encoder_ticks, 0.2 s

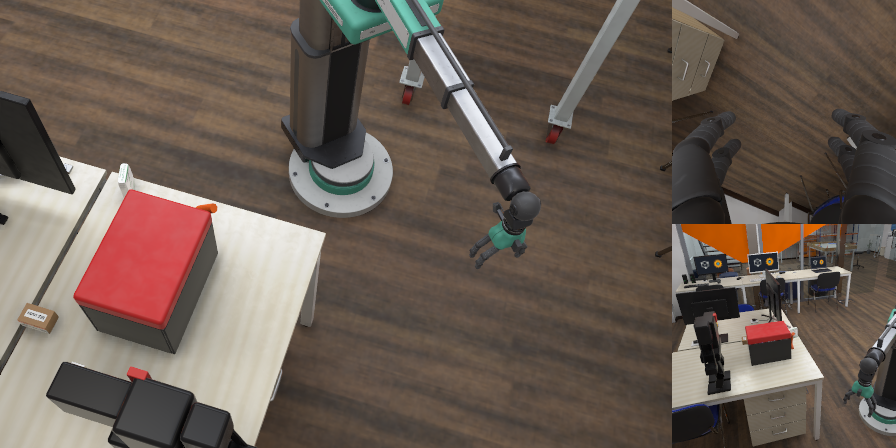R joints 7 177 244 -2 -88 -87, 951 -116 223, 2 -5 -100, 17 99 -4, 108, tips 18 -62 147, 18 62 147, -18 62 147, -18 -62 147. Torso joints 889. Camera 1408 -1009 1870, -39 29 -87, 48 87 7
2124,177,244,2020,1043,1057,108,18,-62,147,18,62,147,-18,62,147,-18,-62,147,889

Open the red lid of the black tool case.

2158,167,232,1981,1078,1179,95,18,-56,147,18,53,147,-18,53,147,-18,-53,147,889
